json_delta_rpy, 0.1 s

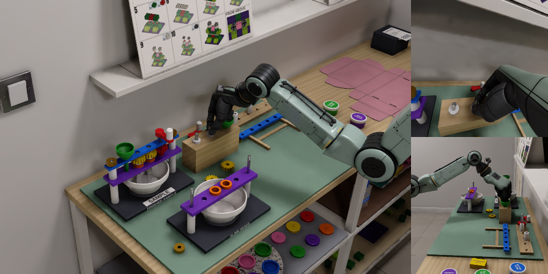R 725 -26 123, 25 23 -94, 68 -74 0, 0, tips 19 43 149, 22 67 150, 8 52 87, -13 48 78. Base. Camera 115 1134 1000, 39 -72 -57, -87 -49 3

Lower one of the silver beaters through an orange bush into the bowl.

{"arm": {"middle": {"middle_x": 0.0, "middle_y": -0.2, "middle_z": -1.5}, "ring": {"ring_x": 0.0, "ring_y": 0.1, "ring_z": -1.9}}}
